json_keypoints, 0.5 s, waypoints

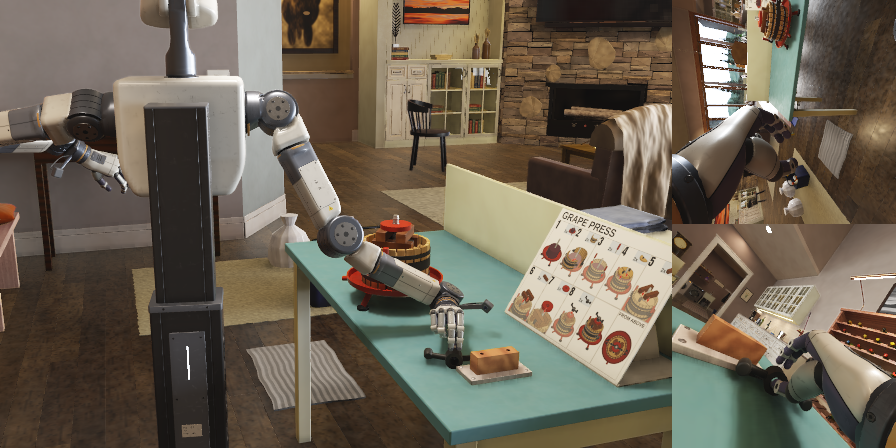R -257 -599 38, -76 20 -61, -59 16 79, 23, tips 15 28 125, 24 66 126, 6 66 126, -10 40 66, -21 39 59. L 473 243 281, 60 -18 -78, 26 96 -2, 32, tips 15 -23 125, 23 -70 125, 7 -71 126, -10 -40 66, -22 -39 60. Base. Camera -1690 -136 714, 96 -13 -25, -13 -99 0
{"right": {"points": [-165.6, -623.0, 111.7, -244.4, -602.4, 20.9, -270.1, -595.5, 55.2], "thumb": [14.5, 27.9, 124.6], "index": [23.9, 66.2, 125.7], "middle": [6.3, 66.5, 125.7], "ring": [-9.8, 40.0, 65.8], "little": [-21.5, 39.2, 59.5]}, "left": {"points": [400.8, 265.2, 373.9, 480.2, 268.6, 280.3, 466.4, 218.3, 281.3], "thumb": [15.2, -23.2, 124.6], "index": [23.5, -69.9, 125.3], "middle": [6.6, -70.8, 125.6], "ring": [-9.8, -40.3, 66.1], "little": [-21.7, -38.7, 59.7]}, "base": [0.0, 0.0, 0.000]}

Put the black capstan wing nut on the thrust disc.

{"right": {"points": [-172.3, -620.8, 110.8, -251.7, -600.3, 20.7, -276.3, -593.7, 53.6], "thumb": [14.6, 31.3, 124.7], "index": [23.9, 63.3, 125.7], "middle": [6.3, 63.5, 125.7], "ring": [-9.9, 40.0, 65.8], "little": [-21.3, 39.2, 59.6]}, "left": {"points": [400.9, 265.1, 373.8, 480.2, 268.5, 280.2, 466.5, 218.4, 281.2], "thumb": [14.5, -23.1, 124.6], "index": [23.6, -69.7, 125.3], "middle": [6.7, -70.1, 125.6], "ring": [-9.9, -40.3, 65.8], "little": [-21.5, -38.7, 59.7]}}
